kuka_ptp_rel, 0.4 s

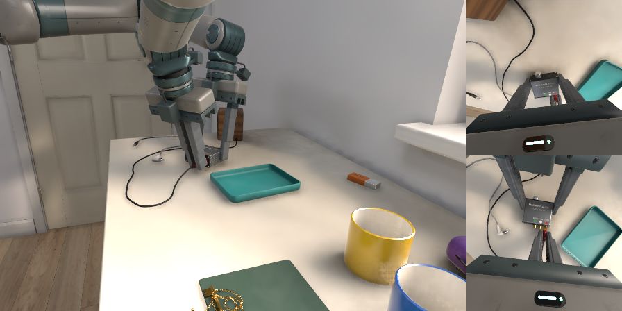R joints 100 10 -106 111 -103 62 -123, 533 111 24, 22 25 -94, 76 -65 0, 10. L joints 98 42 -105 104 106 -75 107, 565 184 22, -15 -17 -97, 75 -66 0, 69. Torso joints 635. Camera 512 -502 262, 15 93 -34, 99 -15 3

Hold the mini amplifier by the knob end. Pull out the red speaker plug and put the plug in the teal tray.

R: PTP_REL {A1 0.25, A2 1.66, A3 -0.23, A4 3.49, A5 -1.20, A6 0.36, A7 2.02}
R: GRIP(0.0)
L: PTP_REL {A1 -0.01, A2 0.06, A3 0.01, A4 0.14, A5 -0.02, A6 0.03, A7 0.08}
L: GRIP(59.3)
